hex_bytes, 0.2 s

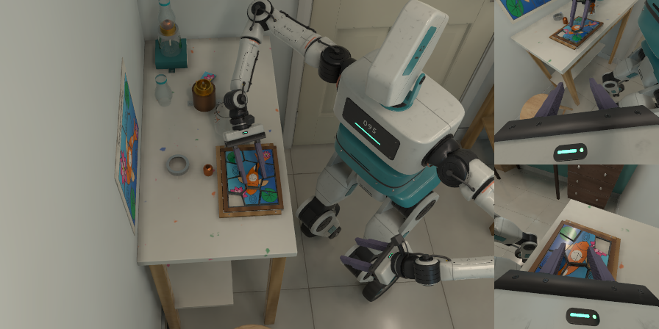R 48 1586 980, 24 66 -71, -95 0 -32, 55. L 332 1526 692, -58 64 50, 66 0 76, 65. Base. Camera 2433, 1 84 54, 100 -2 0

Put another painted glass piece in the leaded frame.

7DE7FD824800800800A538008008008008008007E5800800800
